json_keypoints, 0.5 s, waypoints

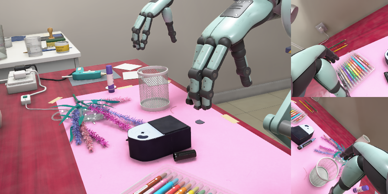R 439 -326 183, 0 0 -100, 100 1 0, 96, tips 15 -12 123, 21 106 124, 4 106 125, -13 107 122. L 621 85 184, 0 0 -100, -100 0 0, 96, tips 15 12 123, 21 -106 124, 4 -106 125, -13 -107 122. Camera 975 410 350, -51 -79 -34, -82 57 -7
{"right": {"points": [438.7, -325.7, 303.2, 380.9, -326.1, 183.1, 496.9, -325.5, 183.2], "thumb": [14.9, -12.0, 123.1], "index": [21.1, 105.6, 124.2], "middle": [3.9, 106.3, 125.3], "ring": [-12.6, 106.7, 121.6]}, "left": {"points": [620.6, 84.4, 304.5, 562.9, 84.5, 184.3, 678.9, 84.7, 184.6], "thumb": [15.1, 12.0, 123.1], "index": [21.1, -105.7, 124.2], "middle": [4.0, -106.2, 125.3], "ring": [-12.5, -106.9, 121.5]}}

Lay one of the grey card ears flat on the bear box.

{"left": {"points": [620.6, 84.4, 304.5, 573.2, 84.5, 184.4, 668.5, 84.7, 184.6], "index": [15.8, -105.7, 124.2], "middle": [5.0, -45.7, 87.3], "ring": [-10.5, -41.0, 88.8]}}
